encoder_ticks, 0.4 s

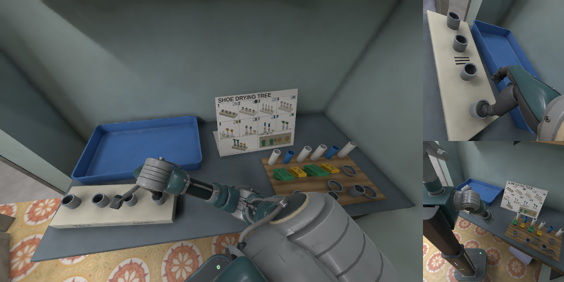R joints 19 17 -36 125 7 -96 33, 459 -16 935, 1 2 -100, 99 17 1, 68, tips 15 5 124, 24 87 125, 6 88 125, -10 40 66, -22 39 60. Torso joints 757. Base. Head -37 48. Camera 115 -50 1476, 53 -40 -75, -60 -80 0
2267,2241,1635,3467,2133,954,2427,68,15,5,124,24,87,125,6,88,125,-10,40,66,-22,39,60,757,0,0,2048,1628,2596

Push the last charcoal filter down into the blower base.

2233,2253,1625,3438,2113,1017,2432,66,15,7,124,24,87,125,6,87,125,-10,40,65,-21,40,59,756,0,0,2048,1628,2596
